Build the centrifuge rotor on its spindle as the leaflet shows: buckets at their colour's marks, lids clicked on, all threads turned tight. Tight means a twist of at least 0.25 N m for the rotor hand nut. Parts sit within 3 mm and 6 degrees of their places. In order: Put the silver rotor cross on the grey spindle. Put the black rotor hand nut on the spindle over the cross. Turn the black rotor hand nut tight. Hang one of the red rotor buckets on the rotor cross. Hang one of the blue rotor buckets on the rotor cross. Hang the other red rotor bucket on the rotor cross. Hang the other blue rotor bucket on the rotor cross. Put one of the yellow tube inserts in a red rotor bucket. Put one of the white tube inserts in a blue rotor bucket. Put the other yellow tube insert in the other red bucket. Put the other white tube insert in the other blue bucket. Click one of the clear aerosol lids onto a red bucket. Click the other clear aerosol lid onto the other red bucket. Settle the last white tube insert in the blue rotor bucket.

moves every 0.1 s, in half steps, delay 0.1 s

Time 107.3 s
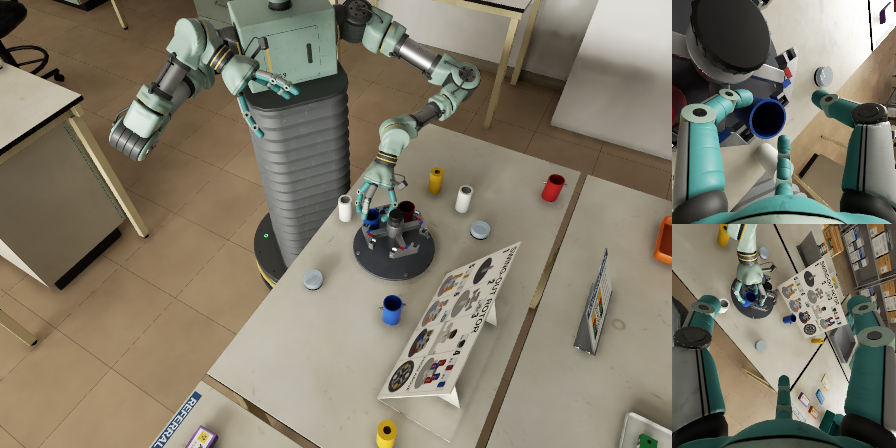C550 R462664485573563474491471405142t500418647i571541647m429541647e374672473 L517753476469575442466434433074t500544647i540475646m462478646e588699555

L562392528498476500500i497504500
L605420537498468500500i496504500
L638454544498460500500t500497499i497503499m503502499
L656472546498454500500t500493498i492505498m508505498
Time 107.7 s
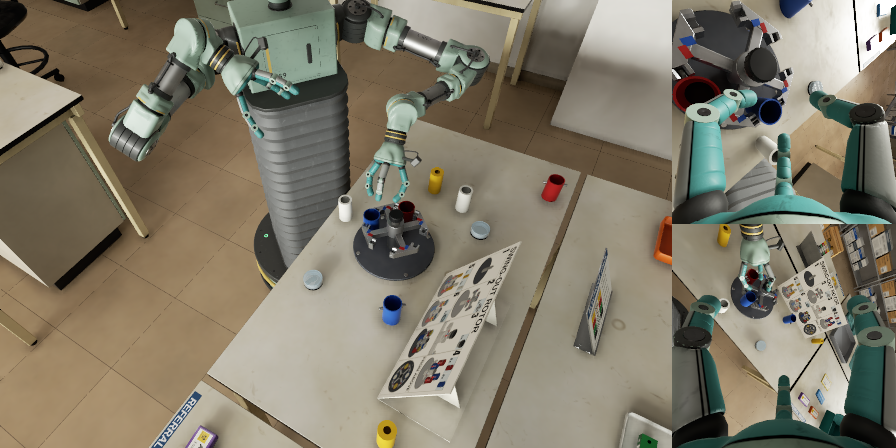C550 R462664485573563474491471405142t500418647i571541647m429541647e374672473 L528737479477575438476434429067t500541647i536479647m464479646e593689561

L660486546500450500500t500501500i499500500m500500501
L660492546500446500500t500502501i501499501m498499501
L660496544498442500500
L660498544498440498500
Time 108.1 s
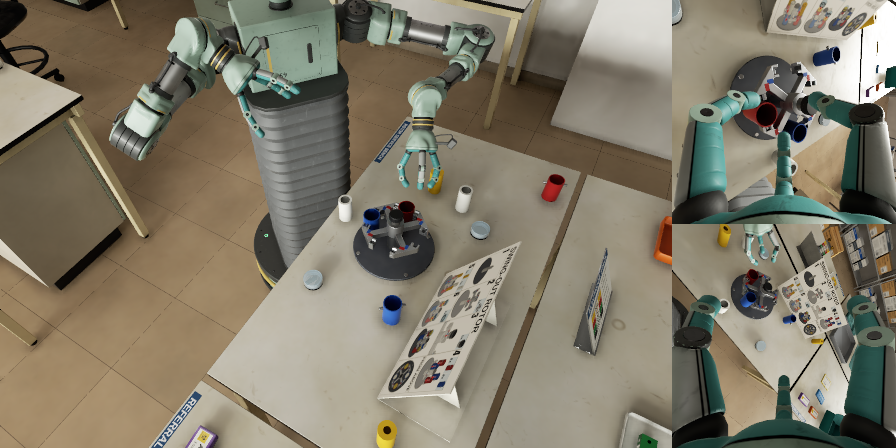C550 R462664486573563474491471405142t500418647i571541647m429541647e374672473 L559735487498575433500433425064t500540647i534480647m466480647e600682584

L660498544498438498500
L658496544498436498500
L658496544498434498500
L658498544498434498500
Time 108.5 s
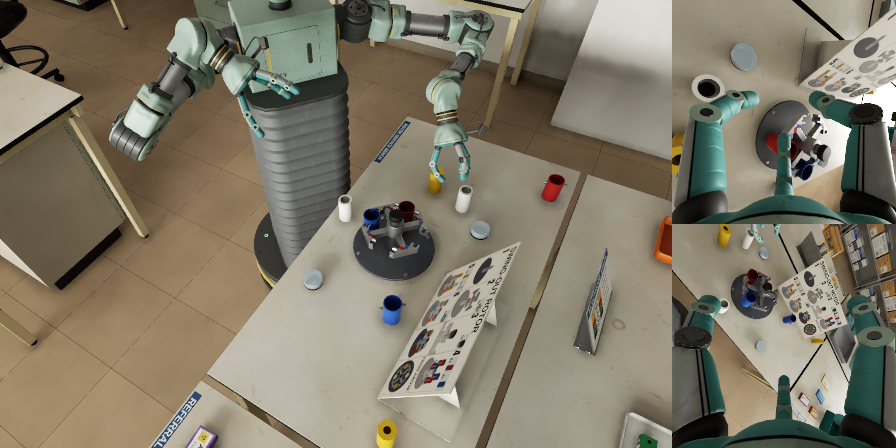C550 R462664486573563474491471405142t500418647i571541647m429541647e374672473 L583735493520574436523433430064t500540647i535480647m465480647e601680593

L660498544498434498500
L661496542498436498500
L659496542500436498500
L659496542500438498500
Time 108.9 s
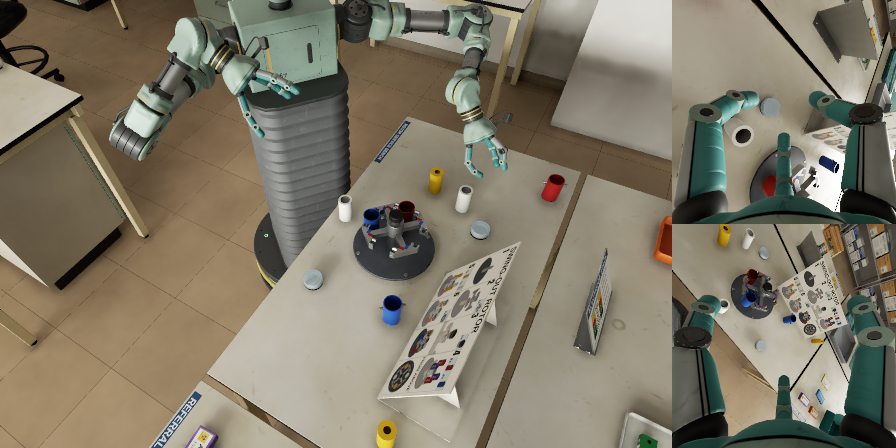C550 R462664486573563474491471405142t500418647i571541647m429541647e374672473 L614735501545573449549432446064t500540647i535480647m465480647e601677599

L659498542500440498500
L661500542500444496500
L661504542500448496500e501506470
L657510542500452496500e500508464
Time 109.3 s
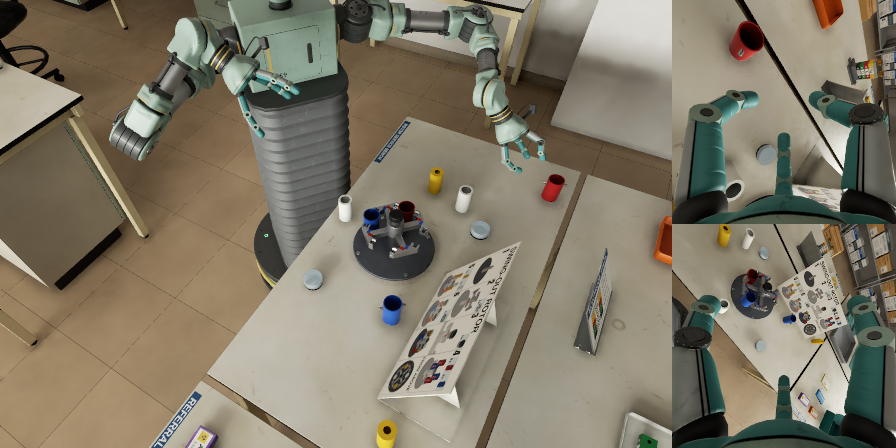C550 R462664486573563474491471405142t500418647i571541647m429541647e374672473 L638736507558573464562432462064t500540647i535480647m465480647e601678598

L641530538498458498500e499520454
L619554532498464498500e495532445
L580574520500474498500e494538441
L543582510500482498500
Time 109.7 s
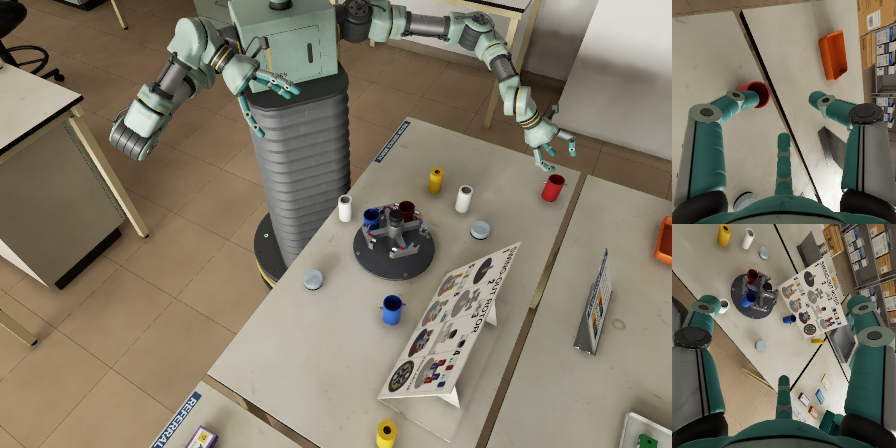C550 R462664486573563474491471405142t500418647i571541647m429541647e374672473 L662742513565573479569431478064t500540647i535480647m465480647e601680592

L516566502500490498500
L506544501
L500520500
L500506502
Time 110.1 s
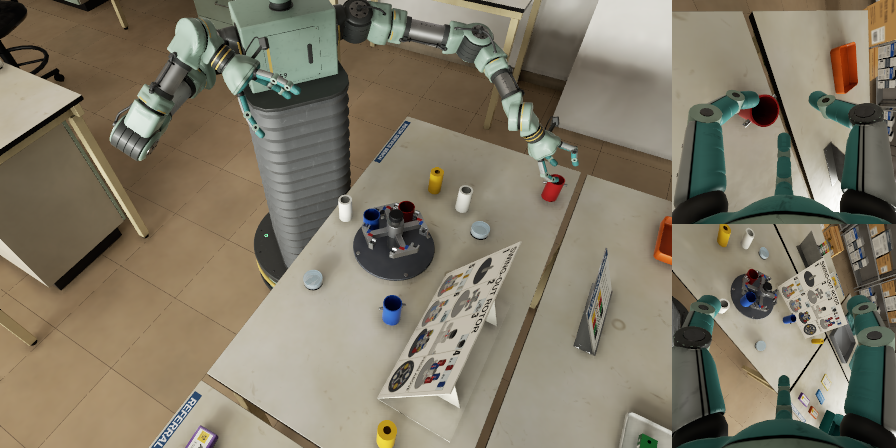C550 R462664485573563474491471405142t500418647i571541647m429541647e374672473 L666753514567572483570431482064t500540647i535480647m465480647e600685585

hold
hold
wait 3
L500502500
L504510498
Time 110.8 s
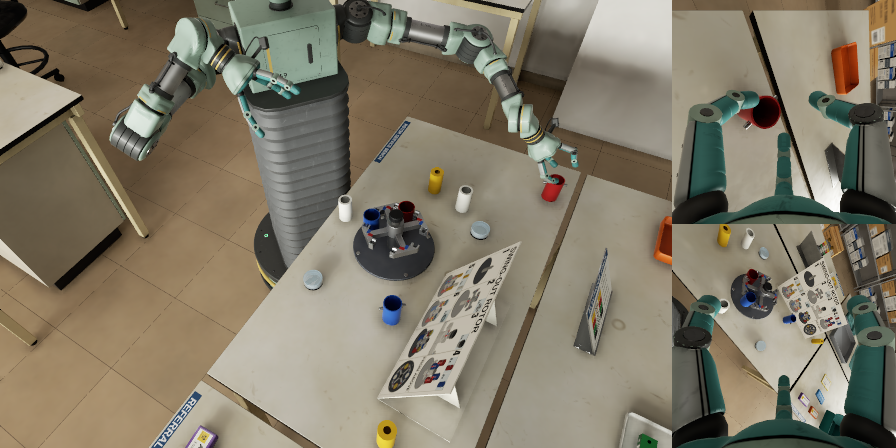C550 R462664485573563474491471405142t500418647i571541647m429541647e374672473 L667754514567572483570431482064t500540647i535480647m465480647e600686585

L508522497
L512532497
L510538499
L506538499
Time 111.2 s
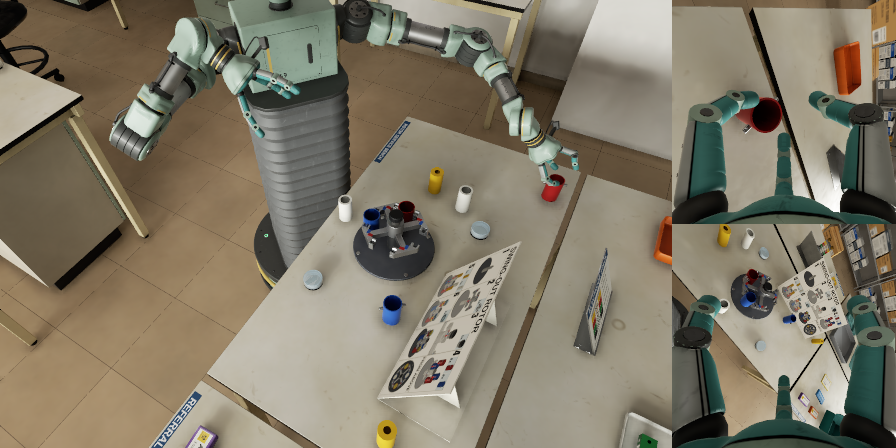C550 R462664486573563474491471405142t500418647i571541647m429541647e374672473 L668757513567572483570431482064t500540647i535480647m465480647e599688582

L500528500
L498518502t500495500i496502500m504502500
Lt500488500i490506500m510506500
L498498502t500496499i496503499m504503499
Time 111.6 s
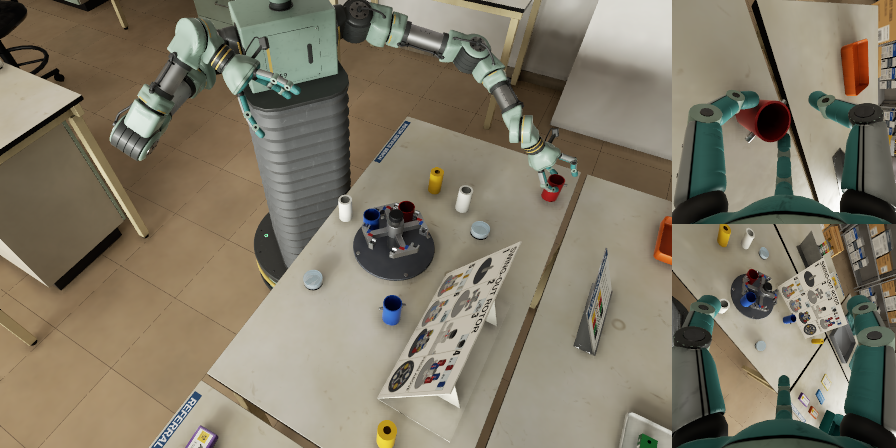C550 R462664485573563474491471405142t500418647i571541647m429541647e374672473 L669763513567572483570431482063t500539647i534480647m466480647e598691580

L498494502t500495498i492505497m508505497
Lt500494497i487507495m513506495
Lt500492498i486507496m514507496
Li487505496m513505496
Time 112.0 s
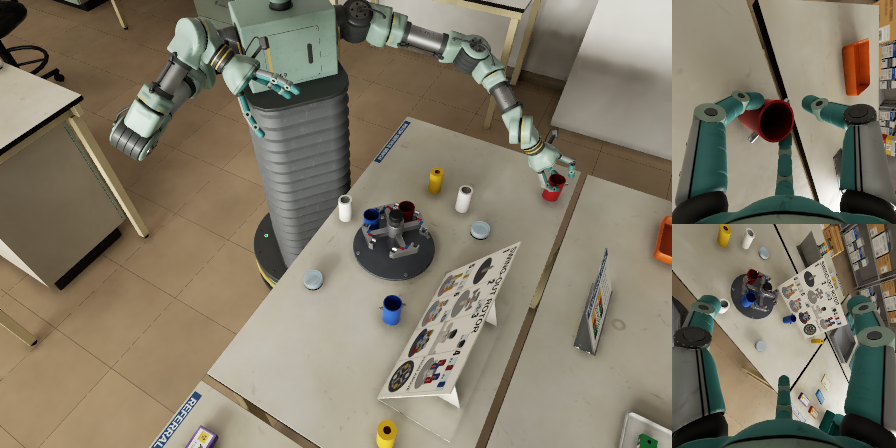C550 R462664486573563474491471405142t500418647i571541647m429541647e374672473 L669764513567572483570431482050t500530645i531485646m469485646e598692579

Lt500498499
hold
hold
hold
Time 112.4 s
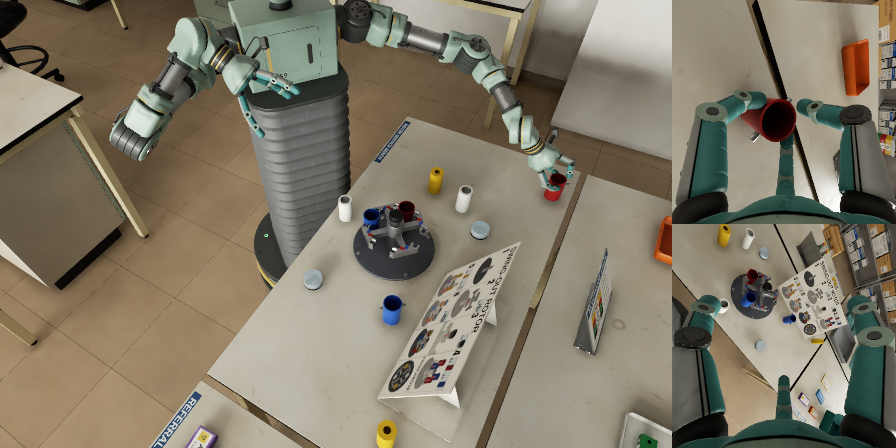C550 R462664486573563474491471405142t500418647i571541647m429541647e374672473 L669763513567572483570431482045t500525643i530487646m470487646e598691580

hold
L496482502
L496462502
L496428502500502500500
L496396502
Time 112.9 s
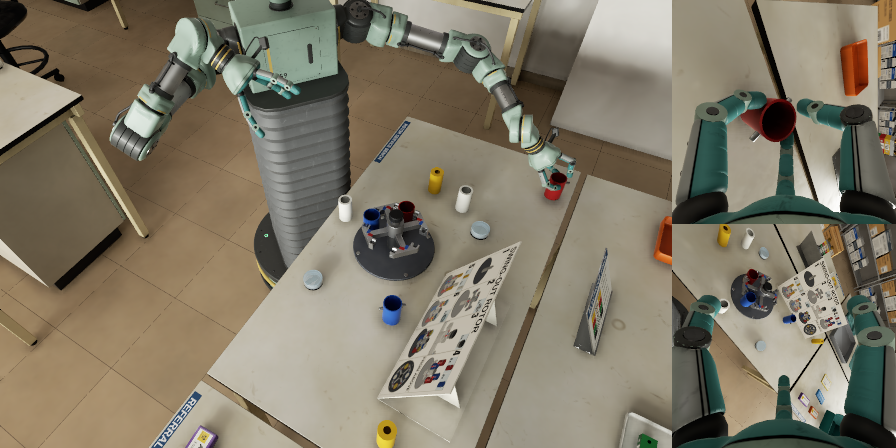C550 R462664485573563474491471405142t500418647i571541647m429541647e374672473 L669762513567572483570431482045t500525643i530487646m470487646e598691580

L496374502500504500500
L494362501500504500500
L480362494500504500500
L463370486500504500500
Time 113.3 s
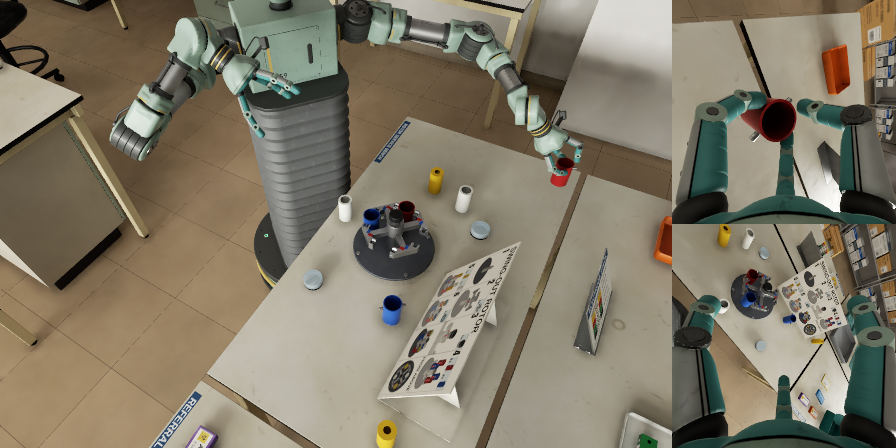C550 R462664486573563474491471405142t500418647i571541647m429541647e374672473 L669744513567572482569431481045t500525643i530487646m470487646e600683586

L436388474500506500500
L411410463
L392432453500506500500
L381452448500506500500e499488470
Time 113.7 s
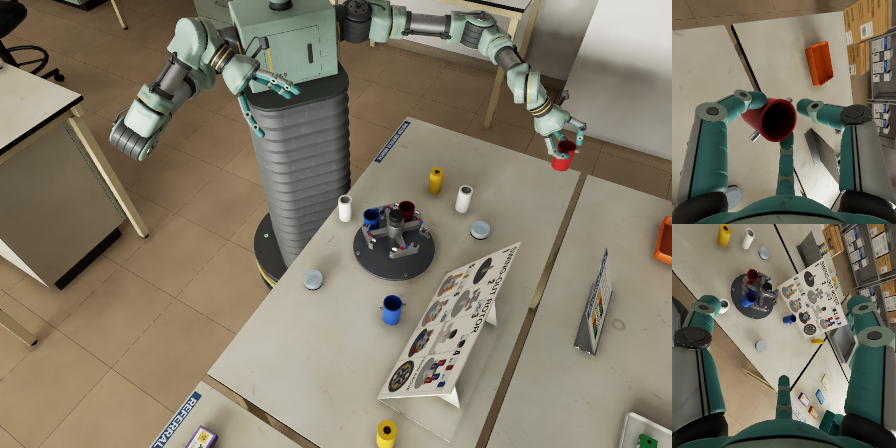C550 R462664486573563474491471405142t500418647i571541647m429541647e374672473 L661725509566572480569431479045t500525643i530487646m470487645e601677589

L377468448500506500500e498494460
L373478445500506500500e497496453
L373488447500506502500
L371492445500506502500
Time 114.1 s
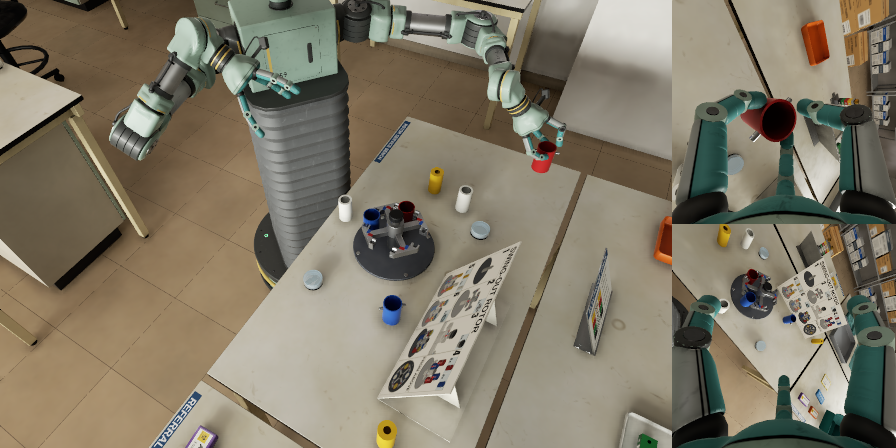C550 R462664486573563474491471405142t500418647i571541647m429541647e374672473 L638719499566572477568431476045t500525643i530487646m470487645e601675582

L371494445500506502500
L371496445502508500500
L371496445502508500500
L371496445500508500500
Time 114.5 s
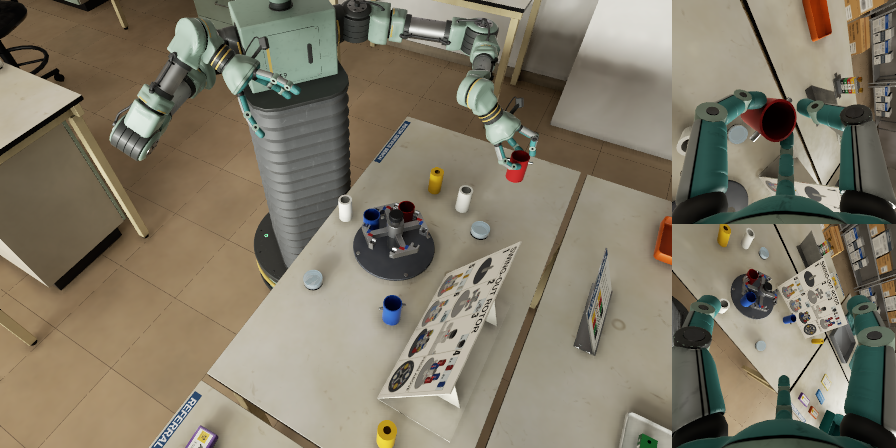C550 R462664485573563474491471405142t500418647i571541647m429541647e374672473 L620718491564573475568431474045t500525643i530487646m470487645e600676574

L371496445500506500500
L373496445500506500500
L373496445500506500500
L373496445500508502500
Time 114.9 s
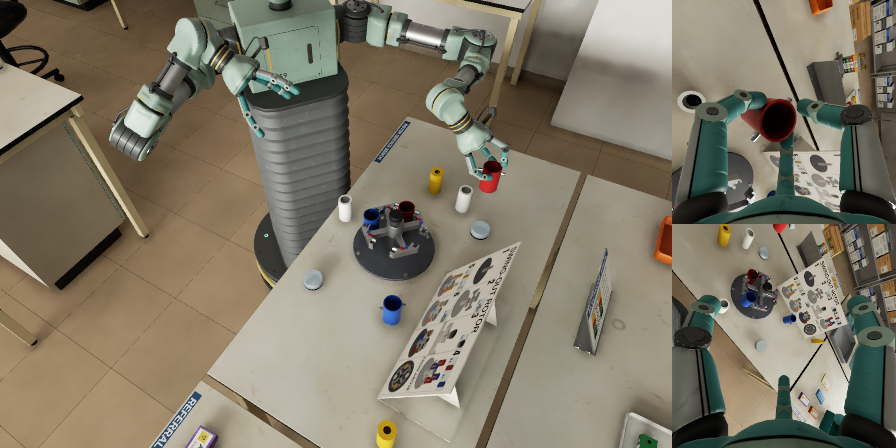C550 R462664485573563474491471405142t500418647i571541647m429541647e374672473 L599718482563573473567431471045t500525643i530487646m470487645e595677560

L371494447500508502500
L371496447
L371496447500506500500
L373496445500506500500
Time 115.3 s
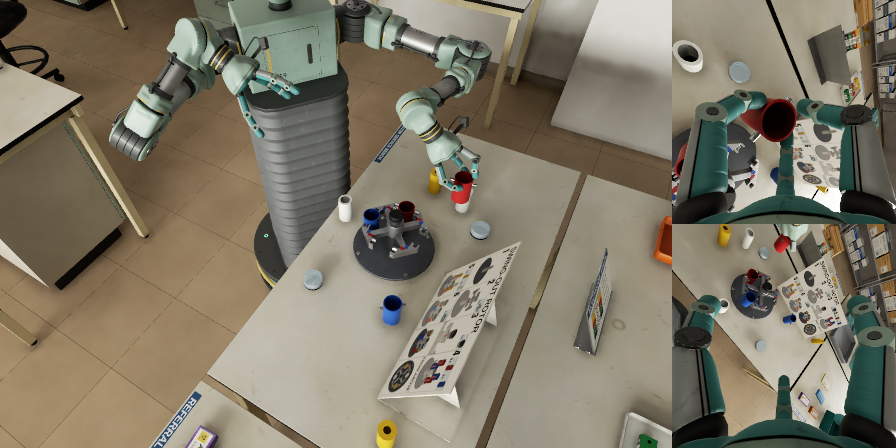C550 R462664485573563474491471405142t500418647i571541647m429541647e374672473 L578718472561573470566432468045t500525643i530487646m470487645e587675544

L373496445500506500500
L373498447500506500500
L373502447500506502500
L373504447500506502500
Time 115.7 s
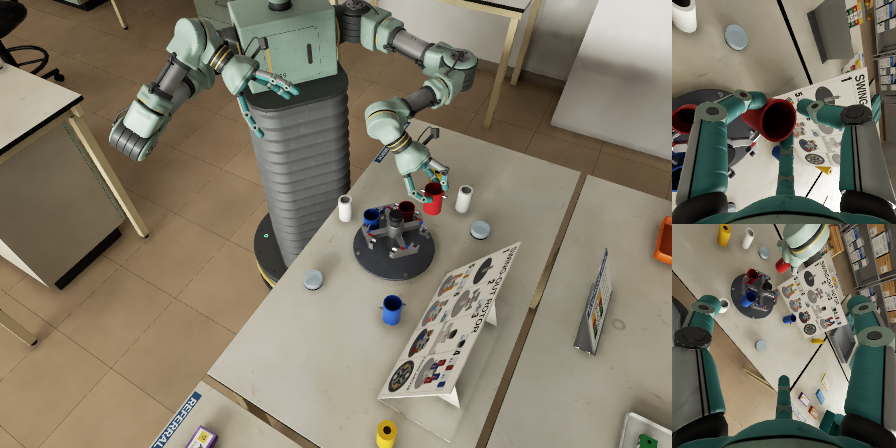C550 R462664485573563474491471405142t500418647i571541647m429541647e374672473 L557719463561573469565432466045t500525643i530487646m470487645e574672527

L375512447500506502500
L378522450500506500500
L399546460e409546449
L425570470500504500500e427570467
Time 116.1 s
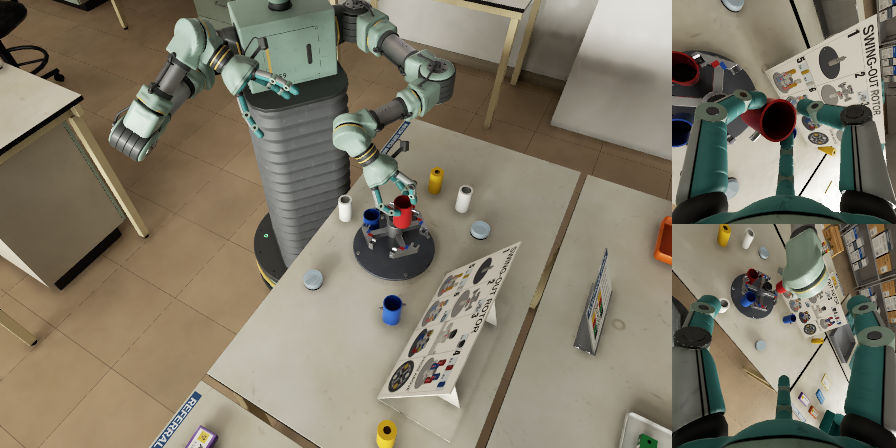C550 R462664485573563474491471405142t500418647i571541647m429541647e374672473 L536721453559573467564432464045t500525643i530487646m470487645e558671514

L457580486e453580485
L480578496
L496556502
L500536504500502502500
